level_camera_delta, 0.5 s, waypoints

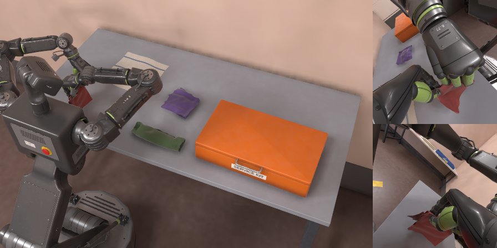R -584 1401 1468, -17 98 12, -90 -21 39, 1, tips 13 32 124, 20 48 125, 4 48 126, -13 47 122, -28 49 109. L -546 1400 1548, -23 97 -6, -90 -19 40, 0, tips 15 -39 125, 22 -52 126, 3 -52 125, -12 -47 121, -27 -48 109. Base. Camera 1562, -2 74 67, 100 2 0

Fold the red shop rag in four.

R545530480500500500499t503516495i499490496m500494497r500501500l500501500 L545531480500500500500t501480492i498512496m501504498r500499500l500500500 B500500500
